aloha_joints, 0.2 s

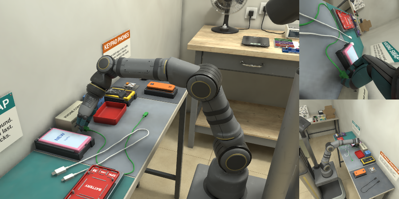R joints -21 17 -24 80 47 71 -107, 531 117 882, 33 -1 -94, 3 100 0, 7, tips 12 23 104, 14 48 104, 6 37 53. Torso joints 304. Base. Camera 68 742 1377, 31 -83 -46, -94 -35 0
[-0.367, 0.305, -0.424, 1.402, 0.821, 1.231, -1.867, 0.09, 0.012, 0.023, 0.104, 0.014, 0.048, 0.104, 0.006, 0.037, 0.053, 0.304, 0.000, 0.000, 0.000]

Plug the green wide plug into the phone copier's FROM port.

[-0.336, 0.343, -0.426, 1.351, 0.870, 1.288, -1.778, 0.00, 0.014, 0.033, 0.102, 0.015, 0.040, 0.101, 0.006, 0.038, 0.053, 0.304, 0.000, 0.000, 0.000]
